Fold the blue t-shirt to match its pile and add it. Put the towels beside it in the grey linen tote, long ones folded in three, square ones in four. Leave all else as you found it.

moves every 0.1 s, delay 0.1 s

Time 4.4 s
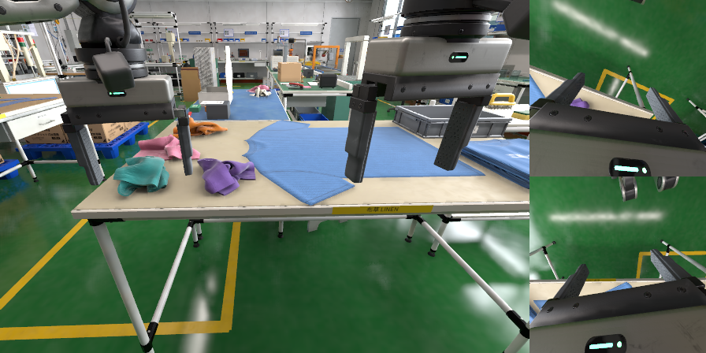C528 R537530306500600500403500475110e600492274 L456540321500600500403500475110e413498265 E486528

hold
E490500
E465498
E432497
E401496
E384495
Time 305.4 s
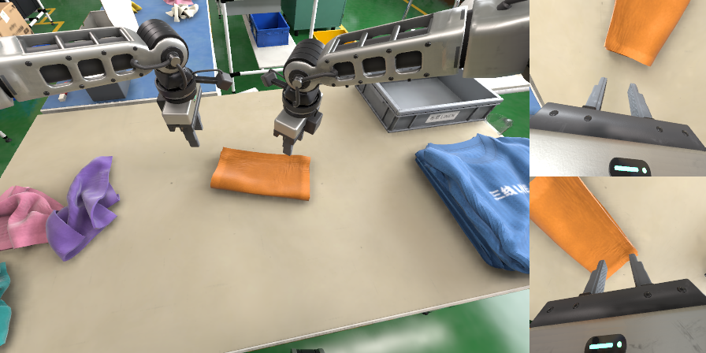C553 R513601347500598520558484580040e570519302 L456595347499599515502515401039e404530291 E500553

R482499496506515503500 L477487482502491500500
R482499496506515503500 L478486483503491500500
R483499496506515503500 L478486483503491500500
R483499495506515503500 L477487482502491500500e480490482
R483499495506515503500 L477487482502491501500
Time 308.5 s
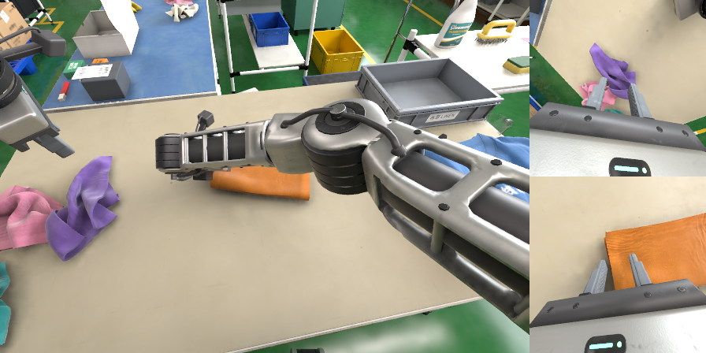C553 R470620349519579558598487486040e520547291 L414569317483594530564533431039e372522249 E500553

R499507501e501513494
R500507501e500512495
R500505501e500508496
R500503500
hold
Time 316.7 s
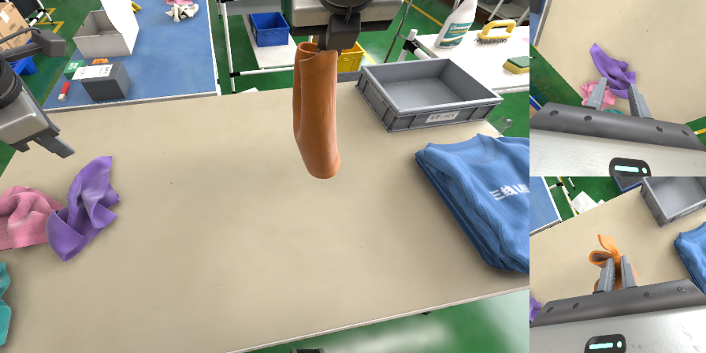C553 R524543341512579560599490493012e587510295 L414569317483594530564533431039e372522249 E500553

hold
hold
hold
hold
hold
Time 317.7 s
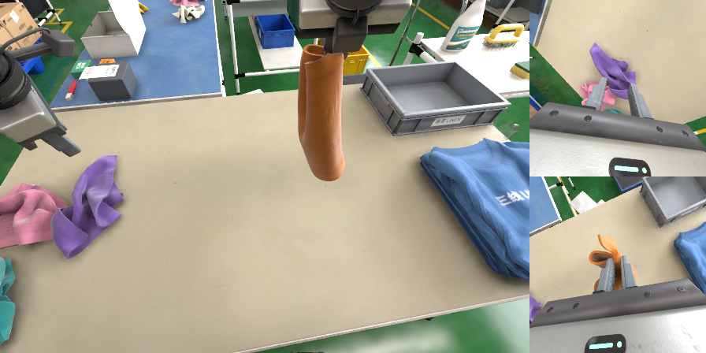C552 R532543339517579559598490486012e592510287 L421569323486594531558533426039e374523259 E504552

E627477
E637476
E632476
E612480
E580486
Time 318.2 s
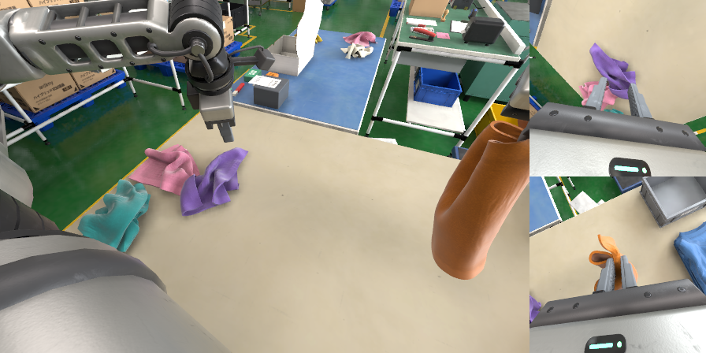C545 R595546293549579536569490428012e610513216 L497572348508594533501533406039e421526327 E542545

hold
hold
hold
hold
hold
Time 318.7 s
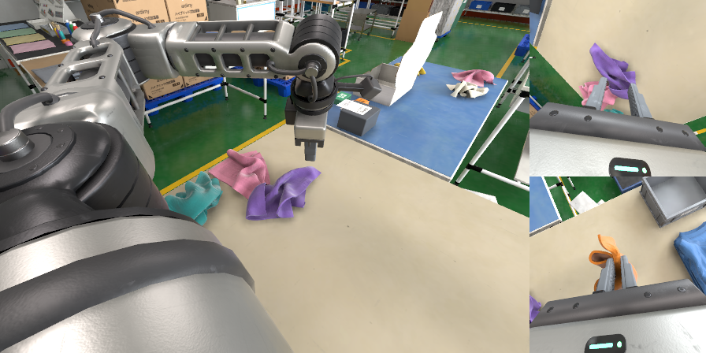C543 R607547271556579525552490415012e606514192 L523573346515594531481533408039e444527341 E554543

hold
hold
hold
hold
L485506511498503501500
L470511521497506503497
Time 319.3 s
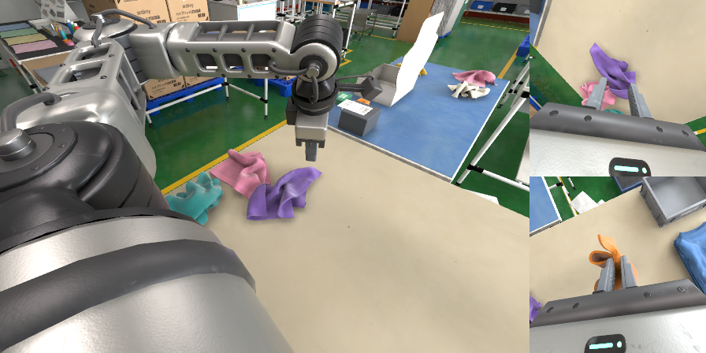C543 R607547271556579525552490415012e606514192 L521574347514594530479532408039e441527340 E554543

L462514526496508504500
L463514526496508504500
L464514526496508504500
L463514526497508504497
L463513526497508504500
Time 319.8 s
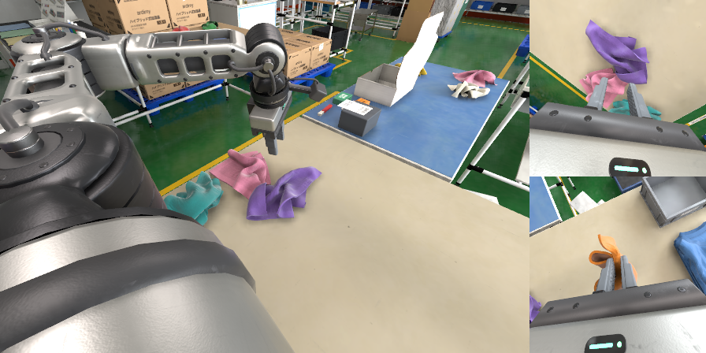C543 R607547271556579525552490415012e606514192 L501581361512597521464524410033e425529331 E554543

L464513525496508504500
L464513526496509504500
L463514526496509504496
L464514526497508504500e494503495
Re499496500 L464516525497508504500e496504497
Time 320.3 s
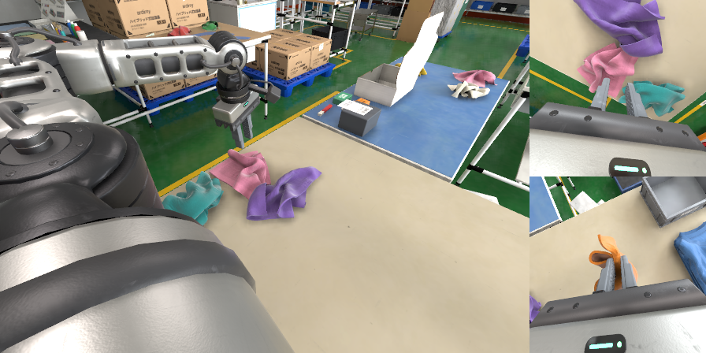C543 R607547271556579525552490415012e606514192 L482588375507599512449514415029e419529326 E554543

L467524522497508503500
L470533520497508502500
L471539519497508502500
L472539519498508502500
L472539519498509502500
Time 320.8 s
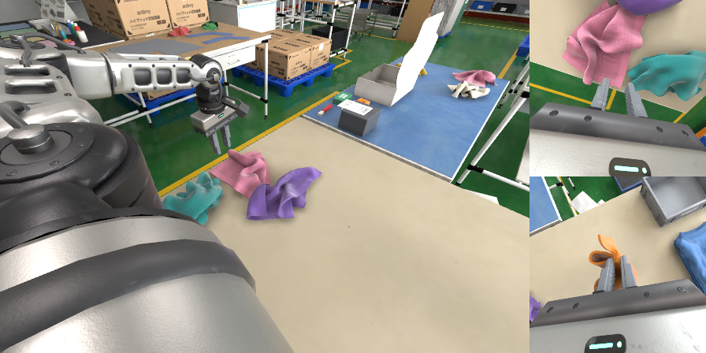C543 R607547271556579525552490415012e606513192 L465606385504600506436507423029e421530328 E554543

L473536518498508502500
L483522511499505501500
L494507504
L500499500500500500500
hold
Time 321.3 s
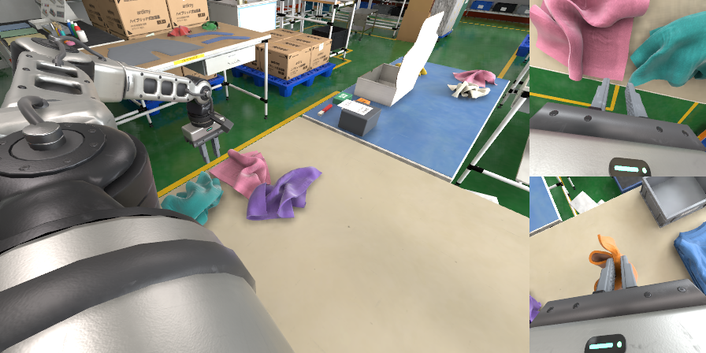C543 R607547271556579525552490415012e606513192 L458616390503600503430504428029e425531331 E554543

hold
hold
hold
hold
L501501499
hold
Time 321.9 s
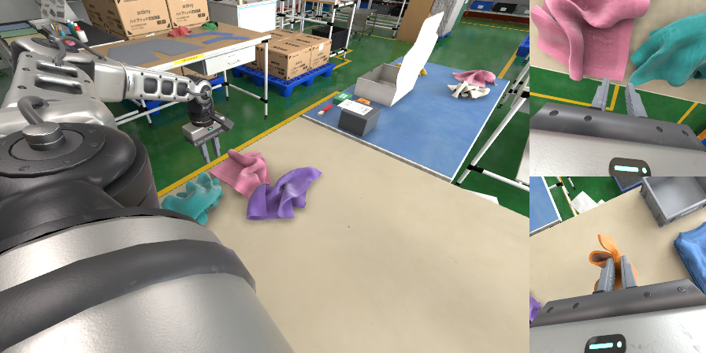C543 R607547271556579525552490415012e606513192 L458616390503600503431504428029e425531331 E554543

hold
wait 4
L499510501
L499520502
L499525502
L500524502
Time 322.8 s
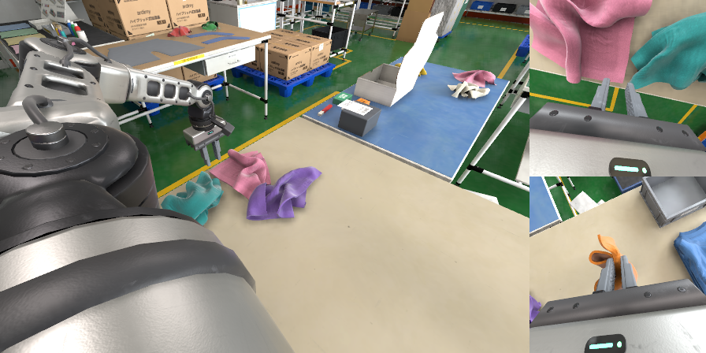C543 R607547271556579525552490415012e606513192 L458621391503600503431504428029e428532333 E554543

L499520500
L498515498
L498509498
L499506499
L500504500
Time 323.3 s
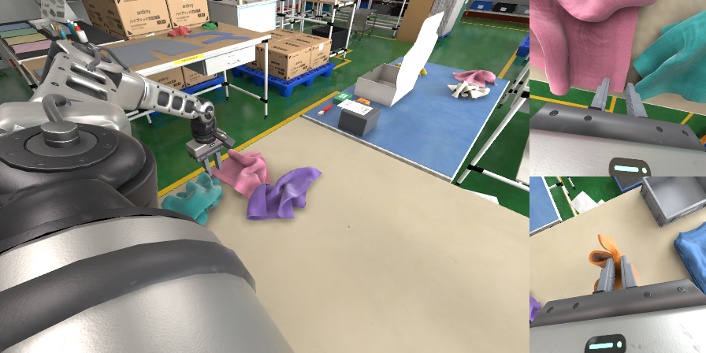C543 R607547271556579525552490415012e606513192 L457629390503600503431504428029e432533335 E554543

L500503500
L500503500
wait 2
L501503501
L503503503500500500493
L504503504
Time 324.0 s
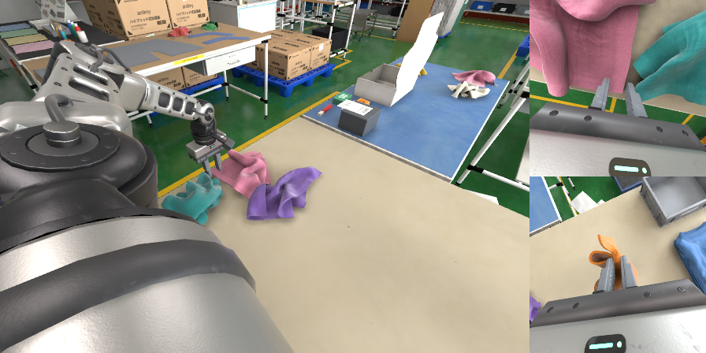C543 R607547271556579525552490415012e606513192 L458630391503600504431505428025e432534335 E554543

L503503503499500501491
L503503503
L503503503499500500493
L503503502500500500493
hold
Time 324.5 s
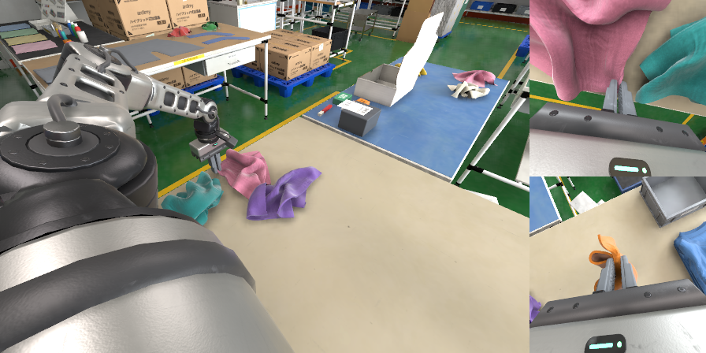C543 R607547271556579525552490415012e606513192 L459630393503600503431505428005e434534336 E554543

hold
hold
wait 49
L502491499
L504479499
L504472499
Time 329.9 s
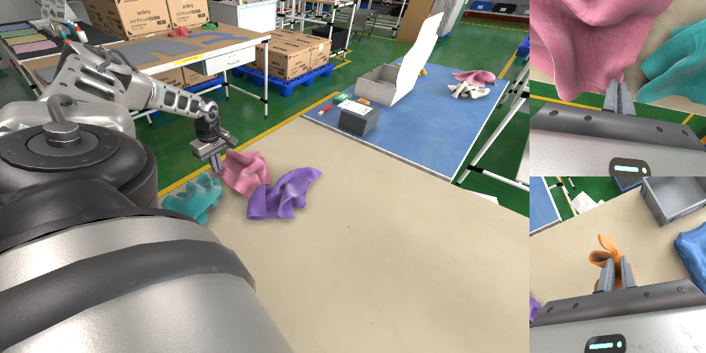C543 R607547271556579525552490415012e606513192 L460627392503600503431504428004e432533335 E554543

L505470498
L508469498501500500500
R500500500 L511468497502500500500
L513467496503500499500
L513467496503500499500
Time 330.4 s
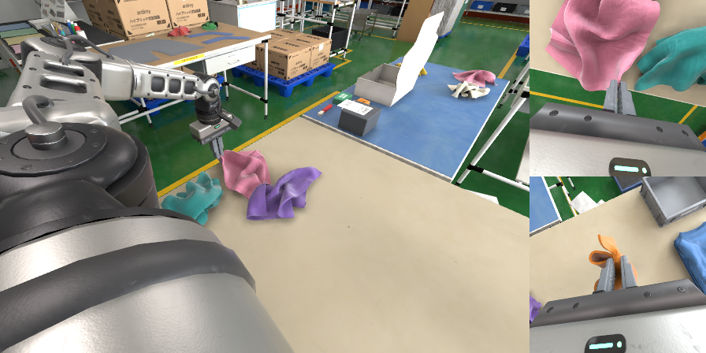C543 R607547271556579525552490415012e606513192 L464611391503600505431506428004e425530331 E554543

L513468496503500500500
L513468496503500500500
L513468497503500500500
Re500500501 L513468497503500500500e498503499
L514468496502500500500
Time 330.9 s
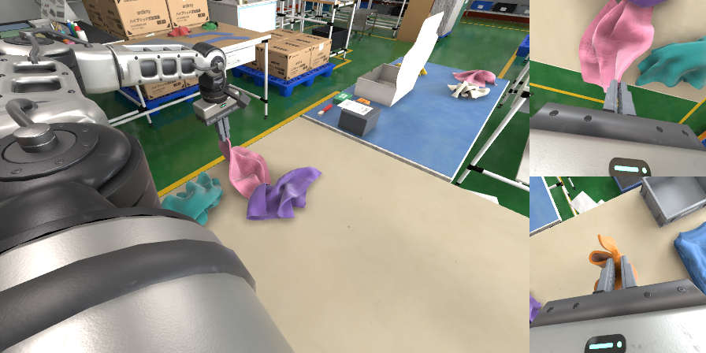C543 R607547271556579525552490415012e606513192 L471593389504599511431511429004e422530329 E554543

L514467496502500500500
L512467495503500500500
L511466495504500500500
L511465495504500501500
L512465494504501501500
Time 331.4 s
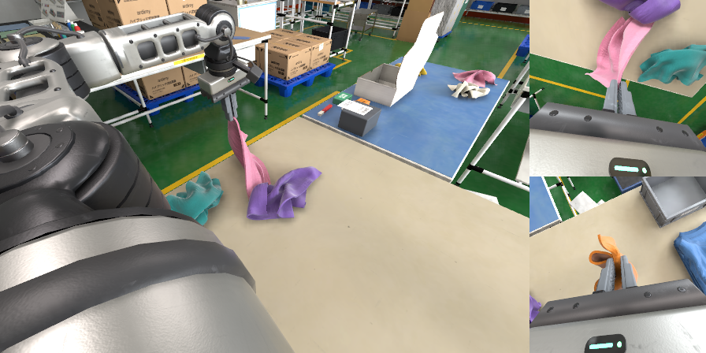C543 R607547271556579525552490415012e606513192 L478575387503598517431515429004e423530329 E554543

L511465494504501501500
L510465495504500500500
L511465495504500500500
L511466494504501501500
L511465494504501501500
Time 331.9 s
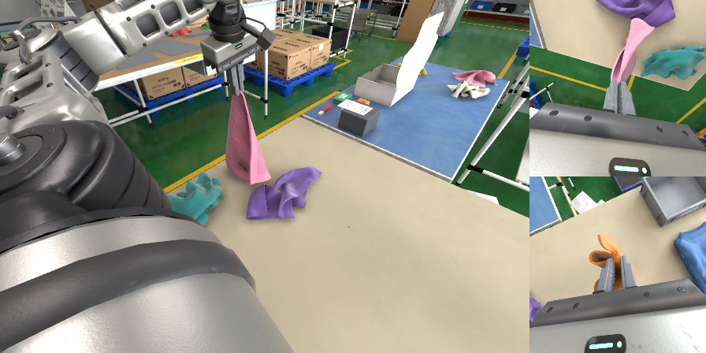C543 R607547271556579525552490415012e606513192 L484556384503597525430520431004e427528332 E554543

L511465494505501501500
L512465492505501500500
L514465490505501499500
L514465490505501499500
L513467490504502499500e513489505
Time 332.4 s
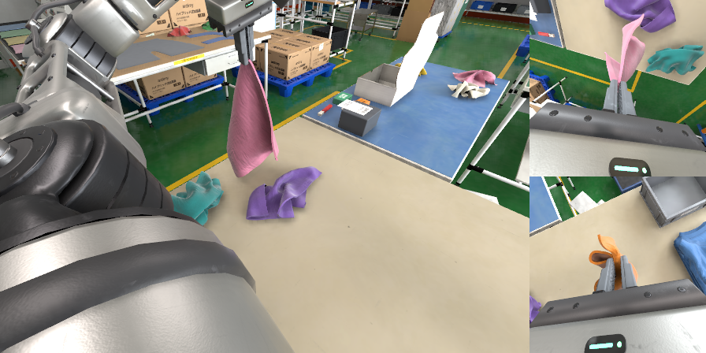C543 R607547271556579525552490415012e606513192 L490538379503594533429525435004e434524336 E554543

L512471491504502499500e510485503
L510474492504501499500e506480500
L509476492503501499500e505479499
L510473491504502499500e505478498
L511470490504502499500e507477498
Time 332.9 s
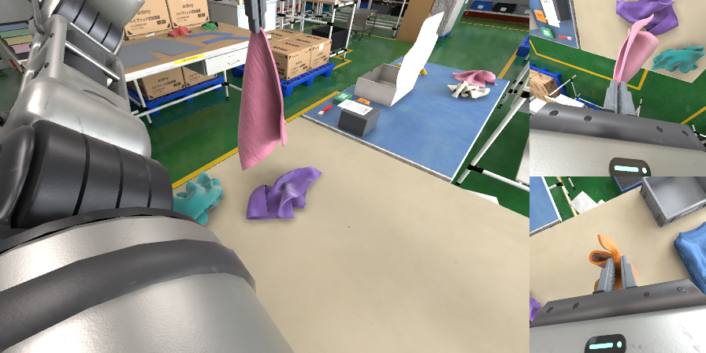C543 R607547271556579525552490415012e606513192 L496523375506592539427531439004e438514336 E554543

L508478493503501499500e505483498
L503491497
hold
hold
hold
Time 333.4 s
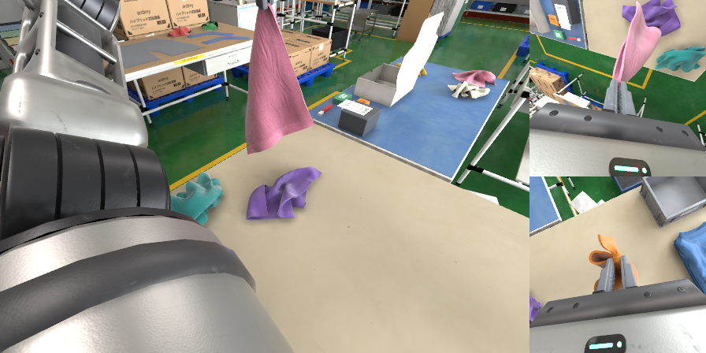C543 R607547271556579525552490415012e606513192 L499516372507590542427534441004e439510336 E554543

hold
hold
hold
hold
hold
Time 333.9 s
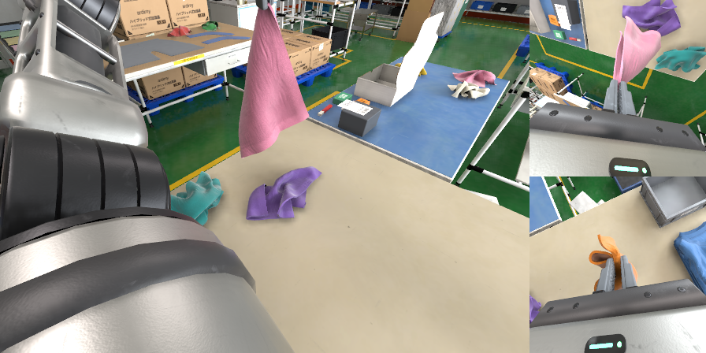C543 R607547271556579525552490415012e606513192 L499516373507590542427534441004e439510336 E554543

hold
hold
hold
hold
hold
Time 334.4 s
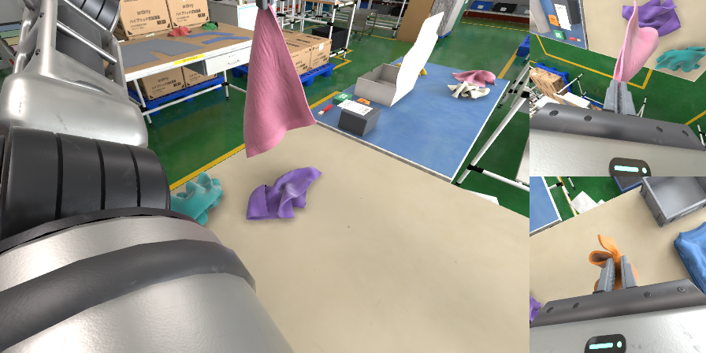C543 R607547271556579525552490415012e606513192 L499516373507590542427534441004e439510336 E554543

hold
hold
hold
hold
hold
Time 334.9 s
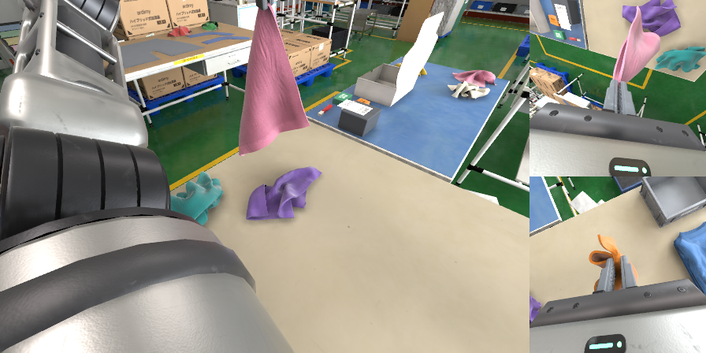C543 R607547271556579525552490415012e606513192 L499516373507590542427534441004e439510336 E554543

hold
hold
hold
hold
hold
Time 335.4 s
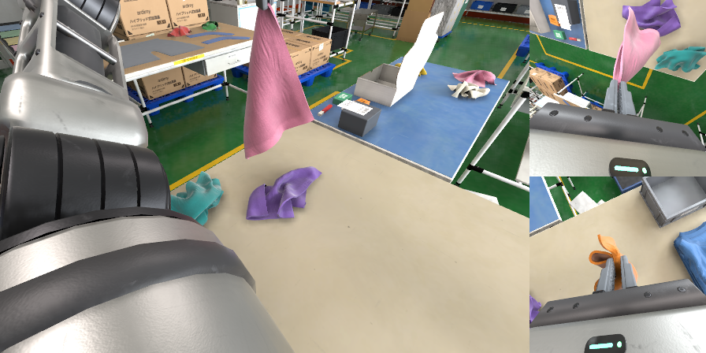C543 R607547271556579525552490415012e606513192 L499516373507590542427534441004e439510336 E554543

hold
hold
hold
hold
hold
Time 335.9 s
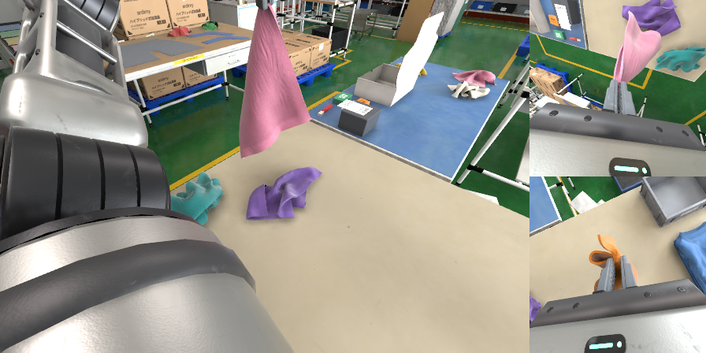C543 R607547271556579525552490415012e606513192 L499516373507590542427534441004e439510336 E554543

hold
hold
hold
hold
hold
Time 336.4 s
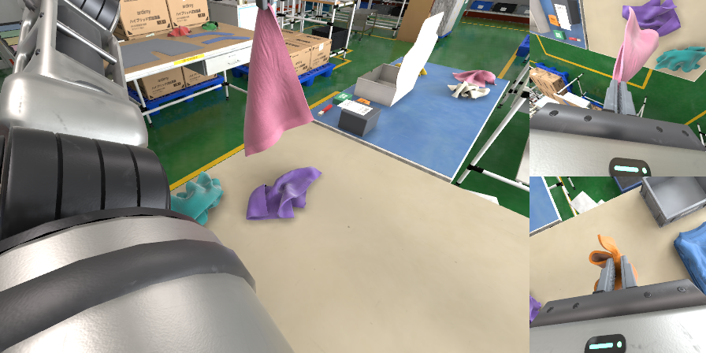C543 R607547271556579525552490415012e606513192 L499516373507590542427534441004e439510336 E554543

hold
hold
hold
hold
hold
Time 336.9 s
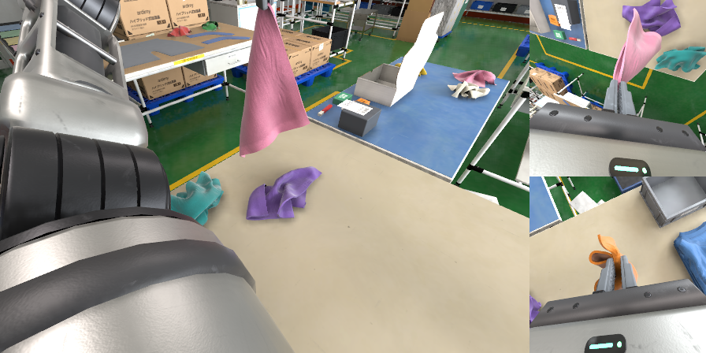C543 R607547271556579525552490415012e606513192 L499516373507590542427534441004e439510336 E554543

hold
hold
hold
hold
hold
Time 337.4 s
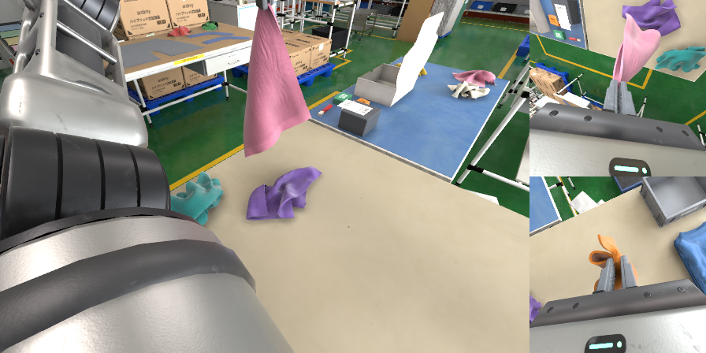C543 R607547271556579525552490415012e606513192 L499516373507590542427534441004e439510336 E554543

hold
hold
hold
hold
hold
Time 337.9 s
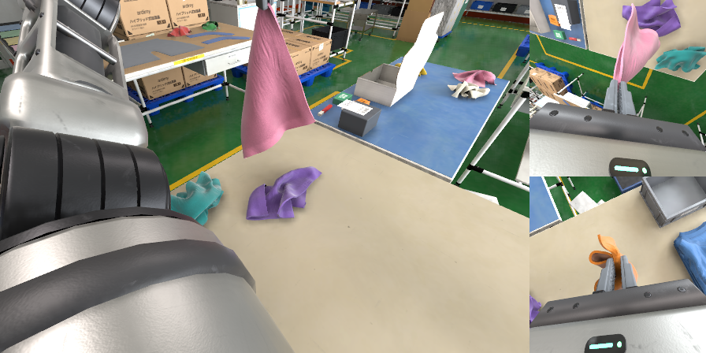C543 R607547271556579525552490415012e606513192 L499516373507590542427534441004e439510336 E554543

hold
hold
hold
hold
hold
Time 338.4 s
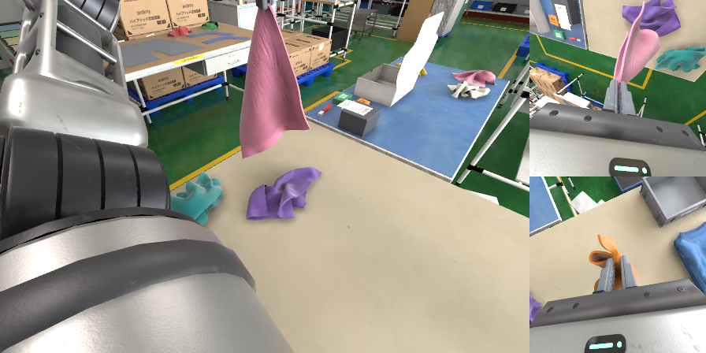C543 R607547271556579525552490415012e606513192 L499516373507590542427534441004e439510336 E554543

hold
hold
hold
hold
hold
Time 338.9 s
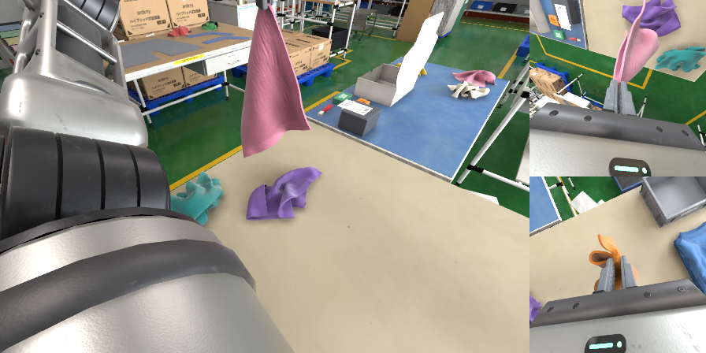C543 R607547271556579525552490415012e606513192 L499516373507590542427534441004e439510336 E554543

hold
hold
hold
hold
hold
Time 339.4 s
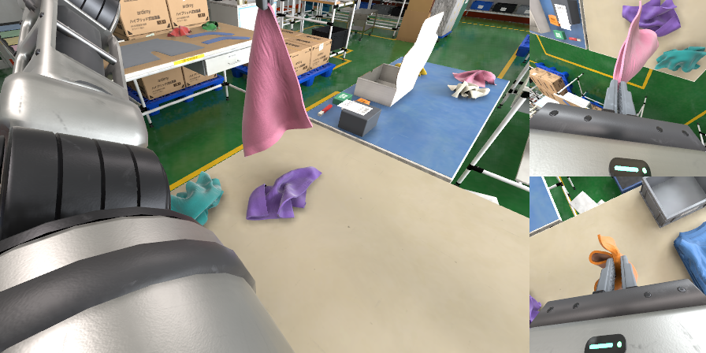C543 R607547271556579525552490415012e606513192 L499516373507590542427534441004e439510336 E554543

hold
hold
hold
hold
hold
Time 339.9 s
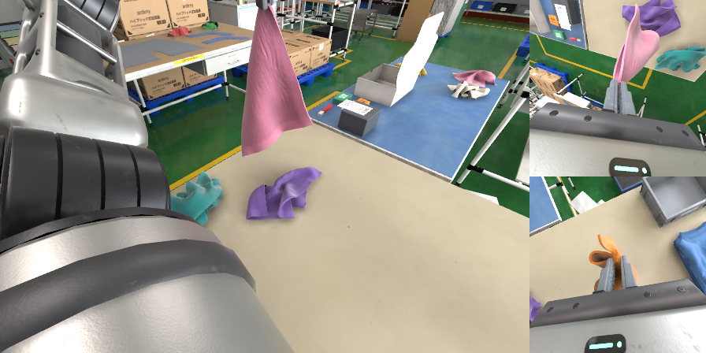C543 R607547271556579525552490415012e606513192 L499516373507590542427534441004e439510336 E554543

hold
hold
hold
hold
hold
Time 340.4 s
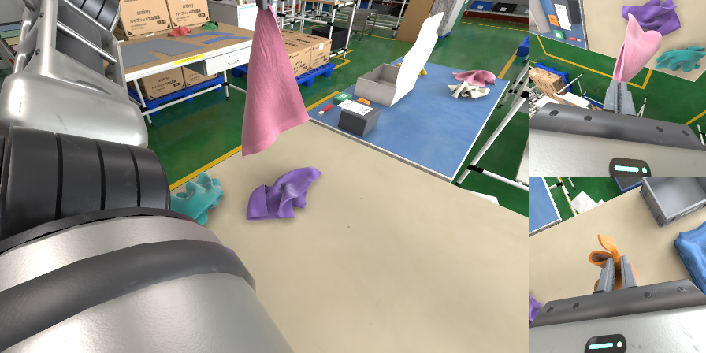C543 R607547271556579525552490415012e606513192 L499516373507590542427534441004e439510336 E554543

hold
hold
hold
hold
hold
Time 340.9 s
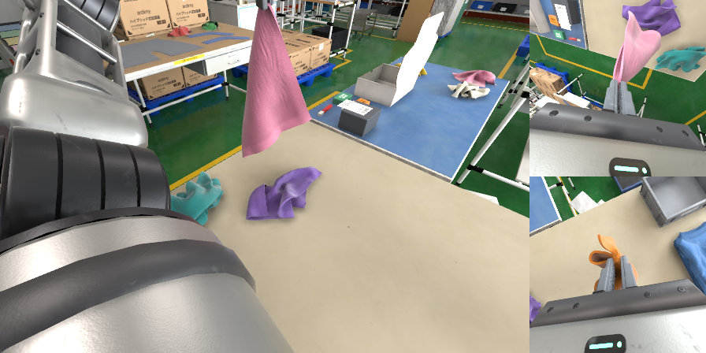C543 R607547271556579525552490415012e606513192 L499516373507590542427534441004e439510336 E554543

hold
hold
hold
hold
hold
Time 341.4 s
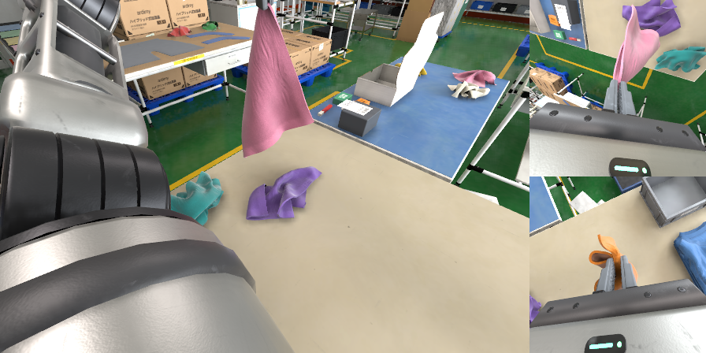C543 R607547271556579525552490415012e606513192 L499516373507590542427534441004e439510336 E554543

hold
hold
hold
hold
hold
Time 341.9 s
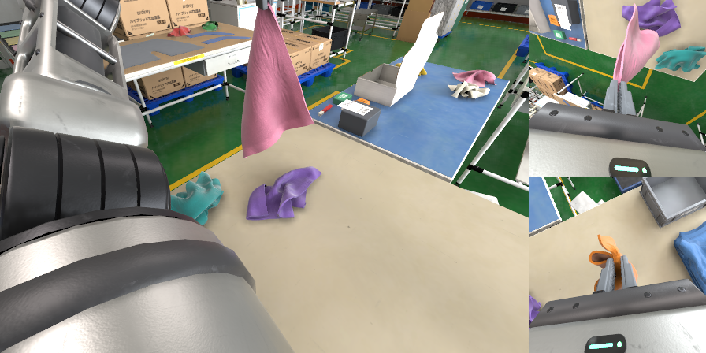C543 R607547271556579525552490415012e606513192 L499516373507590542427534441004e439510336 E554543

L513497488500501497500
L525495476499503495500
L531493470498504494500
L531493470498504494500
L530493471498504494500
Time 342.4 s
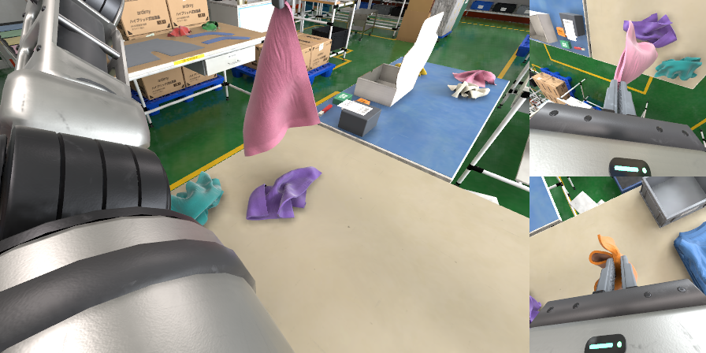C543 R607547271556579525552490415012e606513192 L509513363515590541427538443004e443506336 E554543

L530493471498504493500
L530493471498504493500e511486498
L530494471498503494500
L530493471498503494500
L530493471498504493500
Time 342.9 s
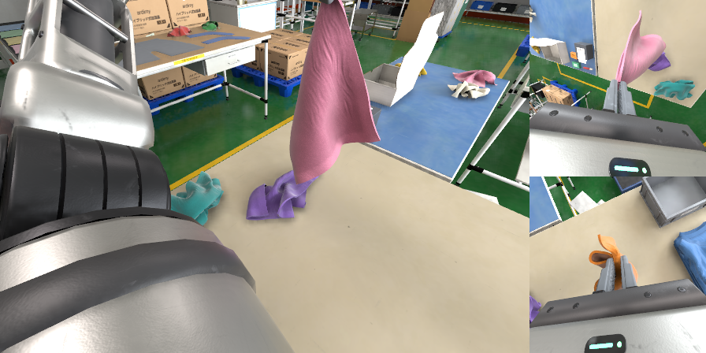C543 R607547271556579525552490415012e606513192 L525510348527589536428544446004e450499336 E554543

L530493471499504493500
L529493471499504494500
L530493470498504494500e516486496
L528494473498504494500e515487495
L517496483499502496500
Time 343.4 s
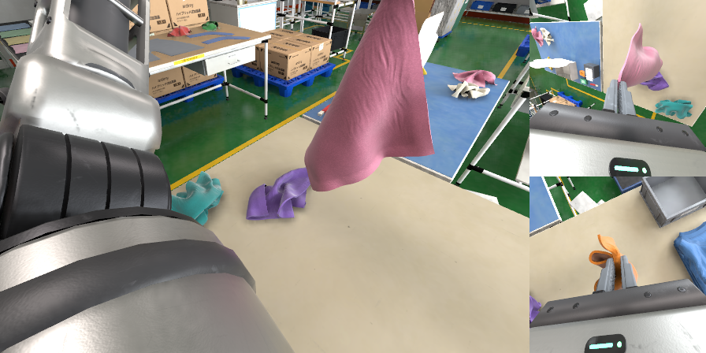C543 R607547271556579525552490415012e606513192 L541506332540586531430551450004e459492334 E554543

L506498494
hold
hold
hold
hold
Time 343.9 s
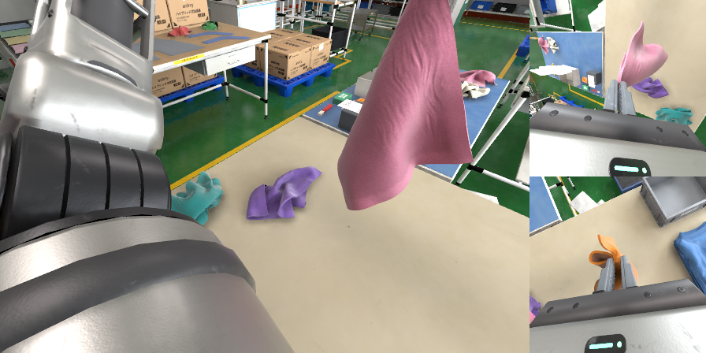C543 R607547271556579525552490415012e606513192 L544505329542585531431552450004e460491334 E554543

hold
L499500501
hold
hold
hold
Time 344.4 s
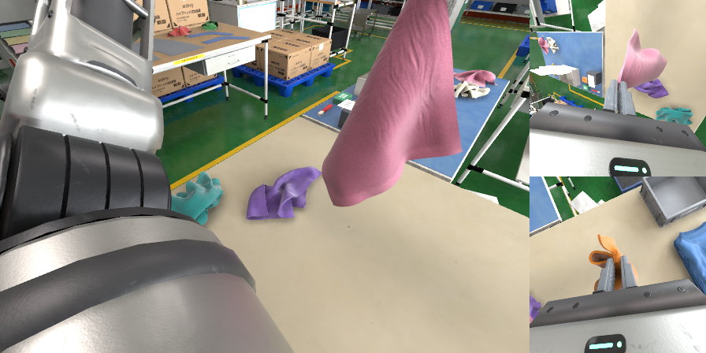C543 R607547271556579525552490415012e606513192 L544505329542585531431552450004e460492334 E554543

hold
hold
B492500500
B478500500
B462500500
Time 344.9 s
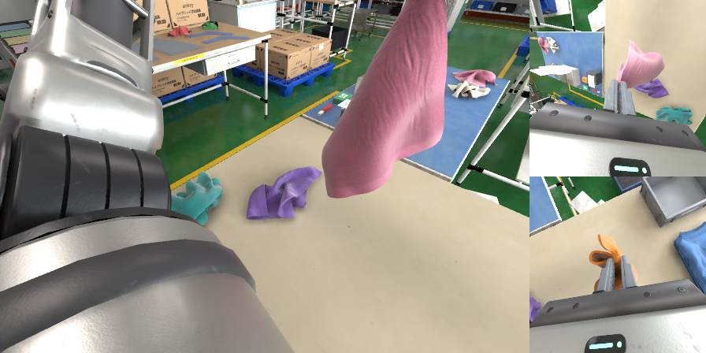C543 R607547271555579525552490415012e603513190 L543506329542586530430552450004e458491332 E554543

B450500500
B445500501
B448500501
B456500500
B470500500
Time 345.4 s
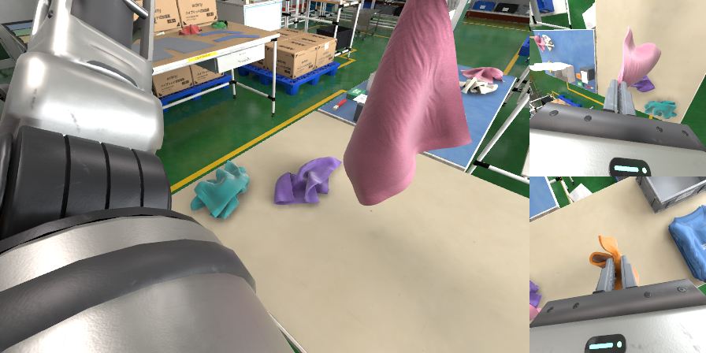C543 R607547271556579525552490415012e604513191 L544505329542585531431552450004e459492333 E554543

B487500500
B498500497
B502500490
B501500481
B500500472
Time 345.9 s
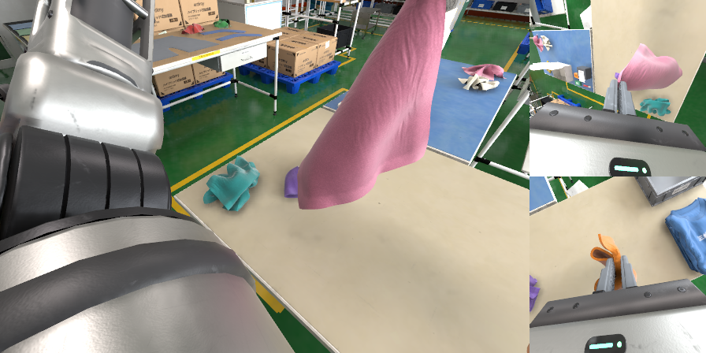C543 R607547271556579525552490415012e605513190 L543506329542585531431552450004e461492334 E554543

R500499499 L501499499 B500500465
R501500499 B500500458
B500500451
L500500499 B499500444
L500500499 B499500437
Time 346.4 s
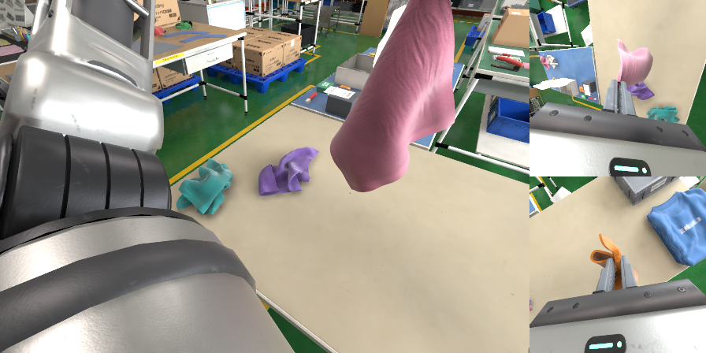C543 R607547270556579525552490415012e605513189 L544505329542585531431552450004e463491335 E554543

R500500499 B500500432
L501500500500501500500 B500500428
B500500424
B500500420
B500500418
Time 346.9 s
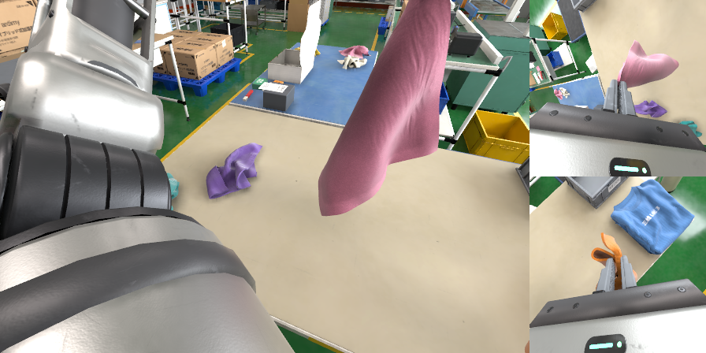C543 R607547270556579525552490415012e605513188 L544506329542585530430552451004e464491335 E554543

B500500416
B500500415
B500500415
R500500500499500500495 B500500416
R500500500499500500495 B500500418
